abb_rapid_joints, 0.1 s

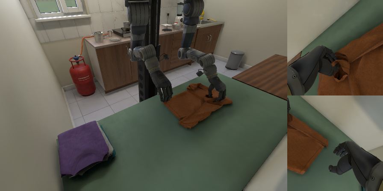R joints 22 -26 -4 133 10 -68 -17, 336 -233 925, 7 1 -100, 100 -3 7, 47, tips 15 16 124, 21 78 125, 4 78 125, -13 79 122, -28 80 109. L joints -10 2 -16 96 -19 -66 32, 452 81 833, 0 0 -100, -100 -6 0, 14, tips 16 -37 121, 21 -63 123, 4 -68 124, -13 -67 122, -27 -69 110. Torso joints 658. Base. Camera 733 -627 1354, -66 44 -61, 57 82 -2
T_ROB_R: MoveAbsJ [21.7,-26.0,-4.2,132.9,10.4,-67.7,-17.5], vmax, fine, tool0;
T_ROB_R: g_MoveTo 47.4;
T_ROB_R: Set_thumb [14.9,15.7,124.2];
T_ROB_R: Set_index [20.8,78.2,125.2];
T_ROB_R: Set_middle [3.7,78.0,125.4];
T_ROB_R: Set_ring [-12.9,78.9,121.6];
T_ROB_R: Set_little [-27.7,80.4,109.4];
T_ROB_L: MoveAbsJ [-10.0,1.9,-15.9,96.3,-18.6,-66.0,32.3], vmax, fine, tool0;
T_ROB_L: g_MoveTo 13.6;
T_ROB_L: Set_thumb [16.3,-37.1,121.1];
T_ROB_L: Set_index [20.9,-63.3,123.5];
T_ROB_L: Set_middle [4.0,-68.0,124.1];
T_ROB_L: Set_ring [-12.6,-67.1,122.0];
T_ROB_L: Set_little [-27.3,-69.1,109.6];
Set_torso [657.8];
Set_base [0.0,0.0,0.0];

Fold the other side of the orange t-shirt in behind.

T_ROB_R: g_MoveTo 47.6;
T_ROB_R: Set_thumb [15.0,15.9,124.2];
T_ROB_R: Set_index [20.8,78.4,125.2];
T_ROB_R: Set_middle [3.7,78.0,125.3];
T_ROB_R: Set_ring [-12.9,79.1,121.7];
T_ROB_R: Set_little [-27.3,80.0,109.4];
T_ROB_L: MoveAbsJ [-10.0,1.6,-15.9,96.7,-18.7,-66.1,32.3], vmax, fine, tool0;
T_ROB_L: g_MoveTo 5.1;
T_ROB_L: Set_thumb [16.3,-41.9,120.2];
T_ROB_L: Set_index [20.9,-58.9,123.5];
T_ROB_L: Set_middle [4.0,-64.0,124.2];
T_ROB_L: Set_ring [-12.6,-63.1,122.0];
T_ROB_L: Set_little [-27.4,-65.0,109.6];
